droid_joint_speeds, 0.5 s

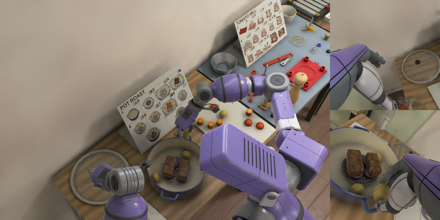R joints 124 60 -99 100 115 -54 -45, 510 -181 867, -1 0 -100, 26 97 0, 34, tips 15 21 124, 24 70 125, 7 70 125, -10 43 56. L joints 126 53 -40 103 74 -115 38, 498 274 1168, 0 0 -100, -100 0 0, 96, tips 15 12 123, 23 -106 124, 6 -106 125, -10 -40 67. Torso joints 338. Base. Camera 86 533 2196, 35 -47 -81, -81 -59 -1

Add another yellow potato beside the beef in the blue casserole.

[-0.24, -0.69, 0.06, -0.61, 0.13, -0.06, -0.45, 0.80, 0.000, 0.000, 0.000, 0.000, 0.000, 0.000, 0.000, 0.000, 0.000, 0.000, 0.000, 0.000, 0.00, 0.00, 0.00, 0.01, 0.00, 0.00, 0.01, 0.00, 0.000, 0.000, 0.000, 0.000, 0.000, 0.000, 0.000, 0.000, 0.000, 0.000, 0.000, 0.000, 0.001, 0.000, 0.000, 0.000]
